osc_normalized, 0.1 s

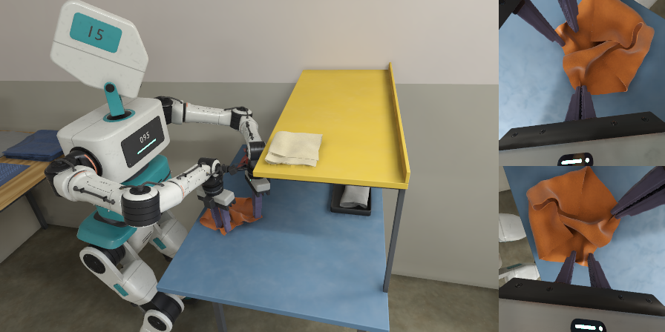R 377 16 14, 2 9 -100, 97 -24 0, 30. L 467 113 14, -6 -6 -100, -66 75 -1, 2. Base. Camera 887 -815 841, -36 77 -52, 92 37 -9

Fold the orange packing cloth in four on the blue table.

[0.000, 0.000, 0.000, 0.000, 0.000, 0.000, 0.58, 0.000, 0.000, 0.000, 0.000, 0.000, 0.000, 1.00, 0.000, 0.000, 0.000]
